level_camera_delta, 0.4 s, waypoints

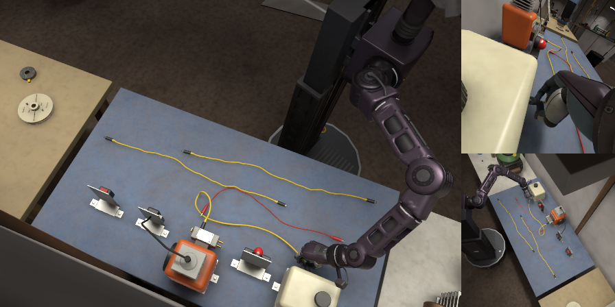R 243 1144 155, -19 95 -26, -83 0 56, 0, tips 7 32 89, 16 43 92, 6 38 53, -8 36 47, -19 35 43. Base. Camera 1197, 2 91 42, 100 -2 0

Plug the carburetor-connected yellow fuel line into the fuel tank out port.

R508498526500500500500t508510495i502490493m500500501r500500500l500500500 B500500500
